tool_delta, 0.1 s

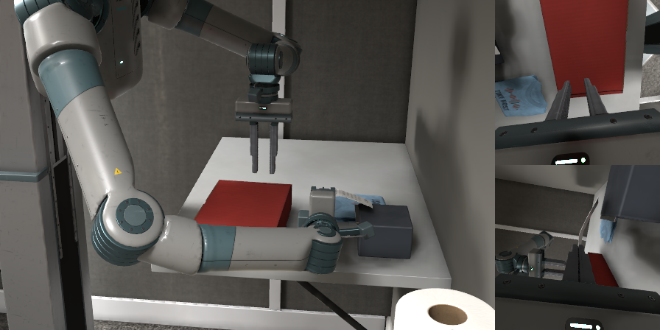R 162 509 1258, 14 0 99, 0 100 0, 0. L 38 507 1431, 0 100 0, -99 0 14, 30. Base. Camera 634, 0 33 94, 100 0 0

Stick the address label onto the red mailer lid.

R469494501500501500504 L500500500 B500500500
